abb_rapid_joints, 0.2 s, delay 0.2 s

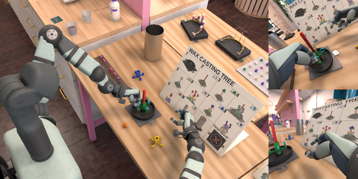R joints 77 30 85 70 2 -24 -50, 619 20 76, -15 84 -52, 87 37 34, 17, tips 13 19 105, 13 59 105, 5 37 62, -8 34 56. L joints 138 39 30 127 25 26 -2, 507 160 78, 14 -36 -92, -98 -17 -8, 0, tips 12 -35 104, 14 -43 105, 6 -37 54, -8 -36 48. Torso joints 683. Base. Camera 65 -477 1093, 36 54 -76, 84 -54 1
T_ROB_R: MoveAbsJ [77.4,29.9,85.1,70.2,2.0,-23.6,-49.6], vmax, fine, tool0;
T_ROB_R: g_MoveTo 16.7;
T_ROB_R: Set_thumb [12.8,18.8,104.7];
T_ROB_R: Set_index [12.6,59.4,105.3];
T_ROB_R: Set_middle [5.4,36.8,61.8];
T_ROB_R: Set_ring [-8.2,33.8,55.6];
T_ROB_L: MoveAbsJ [137.6,38.8,29.7,126.7,24.7,25.8,-2.5], vmax, fine, tool0;
T_ROB_L: g_MoveTo 0.0;
T_ROB_L: Set_thumb [12.3,-35.4,104.5];
T_ROB_L: Set_index [13.9,-43.5,105.5];
T_ROB_L: Set_middle [5.6,-36.9,54.5];
T_ROB_L: Set_ring [-8.1,-35.7,47.8];
Set_torso [683.4];
Set_base [0.0,0.0,0.0];

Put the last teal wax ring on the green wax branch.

T_ROB_R: g_MoveTo 16.6;
T_ROB_R: Set_thumb [12.7,18.9,104.7];
T_ROB_R: Set_index [12.5,59.2,105.3];
T_ROB_R: Set_middle [5.4,36.9,62.0];
T_ROB_L: MoveAbsJ [135.3,41.1,29.0,127.8,20.5,31.5,-6.0], vmax, fine, tool0;
T_ROB_L: Set_thumb [13.4,-42.9,102.0];
T_ROB_L: Set_index [14.8,-36.2,102.9];
T_ROB_L: Set_middle [5.5,-36.9,54.9];
T_ROB_L: Set_ring [-8.1,-34.9,48.3];
Set_base [0.1,0.1,0.0];
